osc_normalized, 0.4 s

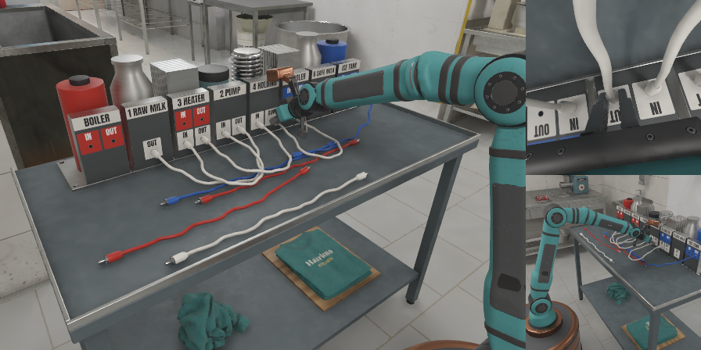R 878 310 59, 73 32 -60, -40 92 1, 16. Camera -299 641 568, 84 -21 -51, -23 -97 2

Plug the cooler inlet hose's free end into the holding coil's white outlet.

[0.050, 0.021, -0.001, 0.004, -0.021, -0.008, 1.00]
